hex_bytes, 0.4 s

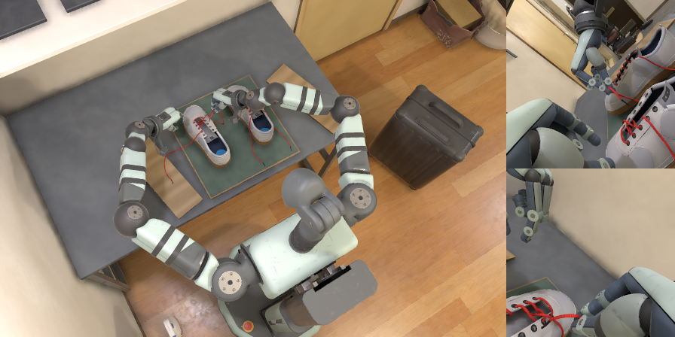R -52 1354 716, -36 92 -13, -70 -17 69, 0, tips 11 33 106, 15 39 104, 5 37 55, -8 35 50. L -168 1337 648, 21 95 21, -60 30 -74, 9, tips 12 -24 104, 13 -54 105, 5 -37 62, -8 -34 55. Base. Camera 2260, 6 94 35, 100 -6 0

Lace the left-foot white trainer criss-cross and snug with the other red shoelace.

7C97E486E81D98783CFFF8008008008008008008008008008008008008017FC801800800800E4E800800800800800800800800800800800800800800800
